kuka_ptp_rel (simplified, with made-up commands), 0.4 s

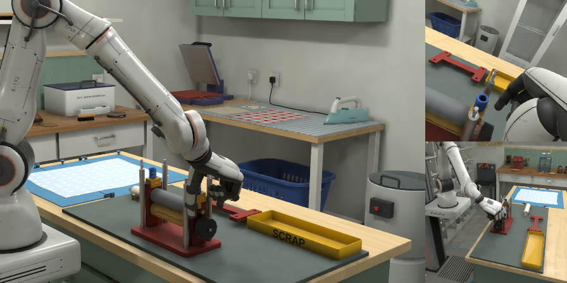R joints 37 8 129 61 43 -101, 532 -149 143, 9 28 -96, 100 -1 9, 48, tips 21 19 177, 21 114 178, 9 62 105, -14 57 94, -30 55 85. Torso joints 578. Base. Camera -561 -1324 660, 67 71 -21, 73 -68 1

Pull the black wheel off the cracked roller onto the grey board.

PTP_REL {A1 -0.26, A2 1.20, A3 0.44, A4 2.45, A5 -0.75, A6 -2.33}
GRIP(47.2)
